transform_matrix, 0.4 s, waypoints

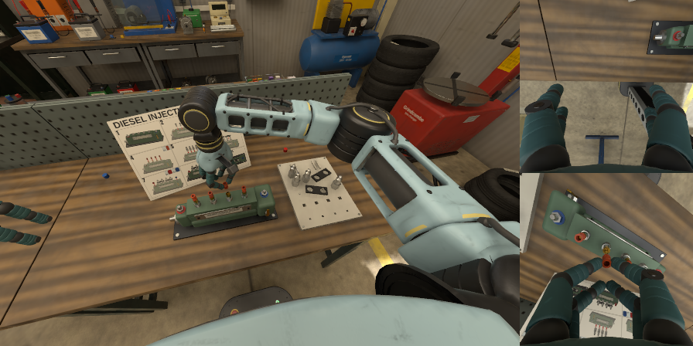R 441 30 189, 0 -1 -100, -51 86 0, 8, tips 18 -12 131, 19 13 131, -19 7 129, -19 -9 129. L 316 399 306, 0 0 -100, 0 -100 0, 112, tips 19 66 131, 19 -66 131, -19 -66 131, -19 66 131. Base. Head -13 52. Camera 127 -13 594, 60 -14 -78, -22 -98 0
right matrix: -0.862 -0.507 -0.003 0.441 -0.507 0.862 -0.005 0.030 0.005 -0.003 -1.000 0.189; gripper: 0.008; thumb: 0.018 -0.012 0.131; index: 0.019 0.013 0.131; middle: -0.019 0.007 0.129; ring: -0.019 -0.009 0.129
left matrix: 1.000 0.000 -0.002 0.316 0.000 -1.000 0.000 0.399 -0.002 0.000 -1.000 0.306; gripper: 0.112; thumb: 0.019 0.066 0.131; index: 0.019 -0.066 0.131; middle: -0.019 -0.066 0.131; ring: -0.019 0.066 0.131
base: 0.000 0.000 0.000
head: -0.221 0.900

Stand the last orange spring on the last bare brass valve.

right matrix: -0.868 -0.496 -0.005 0.442 -0.496 0.868 -0.001 0.031 0.004 0.002 -1.000 0.174; gripper: 0.000; thumb: 0.018 -0.007 0.129; index: 0.019 0.005 0.128; middle: -0.019 0.006 0.129; ring: -0.019 -0.008 0.129
left matrix: 1.000 0.000 -0.003 0.316 0.000 -1.000 0.000 0.398 -0.003 0.000 -1.000 0.306
